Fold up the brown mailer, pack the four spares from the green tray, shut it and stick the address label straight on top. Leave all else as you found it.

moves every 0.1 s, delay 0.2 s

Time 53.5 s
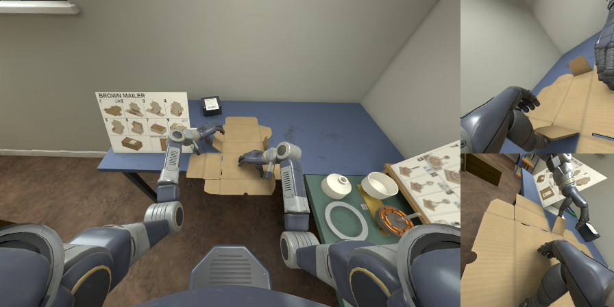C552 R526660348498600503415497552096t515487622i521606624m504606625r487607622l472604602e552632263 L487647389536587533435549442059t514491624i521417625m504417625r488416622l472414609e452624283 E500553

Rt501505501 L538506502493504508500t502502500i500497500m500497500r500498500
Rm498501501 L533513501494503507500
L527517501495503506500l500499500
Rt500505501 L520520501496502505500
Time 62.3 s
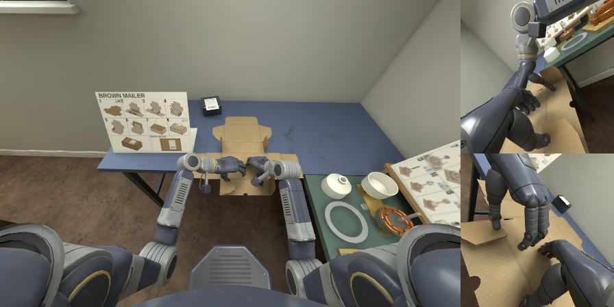C552 R530660342498600505450495587096t516489623i521606624m504607625r487607622l472604602e553634246 L507651335529595509409530472056t515491625i521420626m504420626r488420622l472418609e450633255 E500553

R501494500 L497481496502486500500t500501500i500494500m500494500r500494500l501498500
R501489504498495499500 L505490490503485496500t500503500i500491500m500490500r500490500l501494499
R501486508499490500500t500505502i500495502m500494500r500496500l500497502 L510496485505484494500
R503491512499485500500t500509503i500494502m501496500r500495500 L512500482506483493500
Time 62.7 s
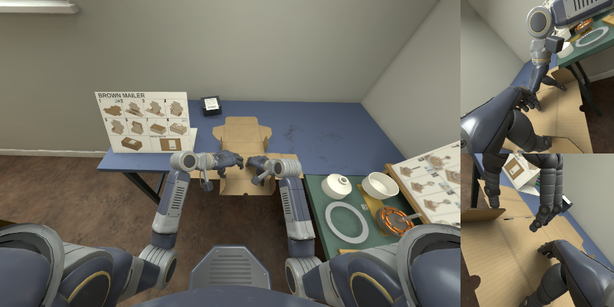C553 R530659342499600502449498586096t515487623i521606624m503609626r487607622l472604602e553634246 L504641334524596515416528455068t515496625i521413626m504413626r488413622l473412609e450633253 E500553

R504497516500482500500t500514503i500491502m501496499r500493500l500495503 L512500482507483493500l500497499
R504500518500481500500t500504500i500496500m500496499r500496500 L512501483507483493500t501501500
R503501518500481500500t500501499i500497499m500492499r500496500l500496502 L511501483506483493500
R503500517500481500500i500499499m500495500r500496500 L510501483506484493500
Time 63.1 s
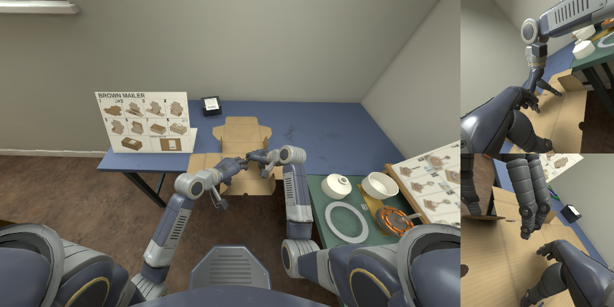C553 R532656348499600501431498572088t515497625i521597626m504604626r488600622l472600605e552633257 L509641328528591530433541438077t514500624i521407626m504407626r488406622l473406607e446633235 E500553

R503500517500480500500i500496500m500495500l501496502 L510499484506487493500
R503500517500480500500m500495500r500496500 L507499489504492495500
R503500517501481500500t500503499i500495500m500495500r500496500l500497501 L503500495501496498500
R503501517501481500500t500504500i500496500m500495500r500496500l500496501
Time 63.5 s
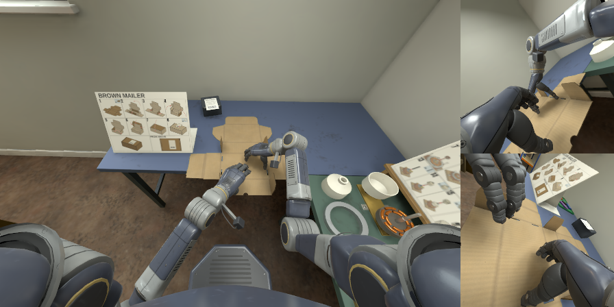C553 R533656356498600500412498548083t515497625i521594625m504597625r488596622l472596607e553629272 L514641321530585543451552430078t515500624i521407626m504406626r488406622l473405607e441630222 E500553

R503501517500482500500t500505500i500496500m500495500r500496500l500497501 L500500499
R503500514500485500500t500505500m500495500r500496500l500498501
R502499509500488500500t500505500m500497500
R501499504t500506500i500497500
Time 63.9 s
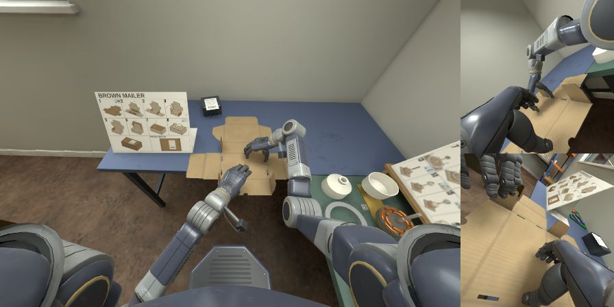C553 R534657363498600500403498522073t515501624i521589626m504591625r488591622l472592608e556621285 L514641321529585544454553429078t515500624i521407626m504406626r488406622l473405607e441630219 E500553

R500499501501498500500t500502500i500499500
hold
Rt500499500i500501500
Rt500499500
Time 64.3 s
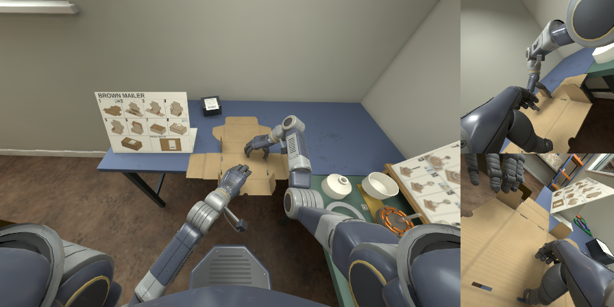C553 R535657365498600500401498514066t515507624i521587626m504589625r488589622l472591609e557617291 L514641321529585544453553429078t515500624i521407626m504406626r488406622l473405607e441629219 E500553

hold
L499500500
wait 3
R499504499 L500509497504500498500
R499509499 L500521496508500495500
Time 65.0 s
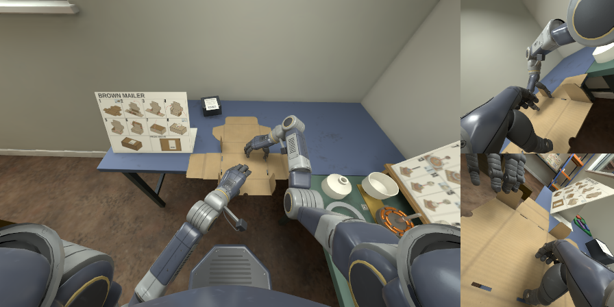C553 R535657365498600501401498514067t515506624i521588626m504589625r488589622l472591609e557617290 L514641321529585544453553429078t515500624i521407626m504406626r488406622l473405607e441630220 E500553

R499512498 L499532494511499493500
R500513499 L499537495512499492500
R501513498 L501535500510500493500
R501514498 L502529509507500495500
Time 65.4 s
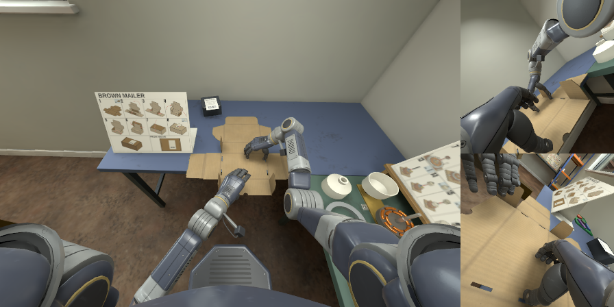C553 R534659366498600501401498514068t515505624i521588626m504589625r488589622l472591609e557618290 L514649320534578552457562435078t515500624i521407626m504406626r488406622l473405607e440627213 E500553

L502517512504500498500
R502514498499500501500 L502504509t500502500i500498500m500498500r500498500l500499499
Ri500501500 L502487508499500500500
Rt499502501 L502474508497500501500t500504500i500495500m500496500r500496500l499496498
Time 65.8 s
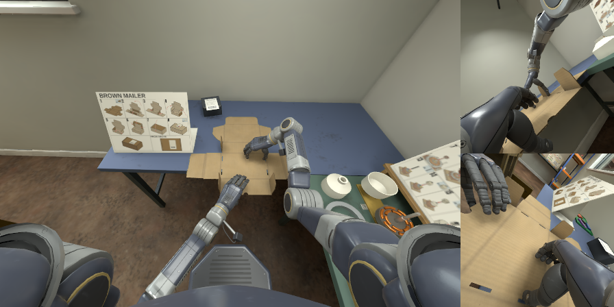C552 R534660367499600501401499514069t516504624i521588625m504588625r488589622l472591609e557617292 L515661323539569561462572442078t515500624i521407626m504406626r488406622l473405607e442628216 E500553

Rt498502501 L502469512496500503500t500506500i500493500m500494500r500493500l499493497
L502469518496500504500t500505500
Rt498502500 L500469520497501502500
Rt498502500m500500501 L498468521499503501500t497497501i500497499m500495500r500496500l500495497
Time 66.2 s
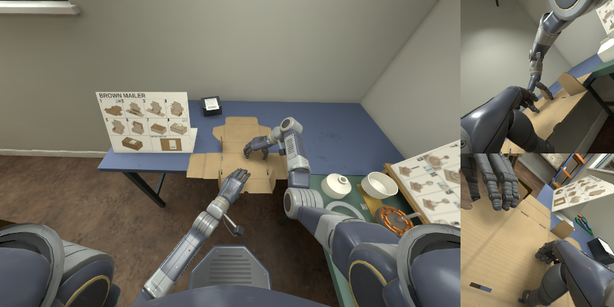C552 R535659367500600501401499514069t516504624i521588625m504589625r488589622l472591609e557617292 L516652327538572558461570440092t517509624i521401626m504402626r488401622l473404607e441629219 E500553

Rm500499501 L499473524499505501500t496496501i500496499m500494500r500495500l500496498
Rt497502500 L501480528497507503500t495496501l500496498
L504491528494508506500t494496501
L506501524491509509500t493496501
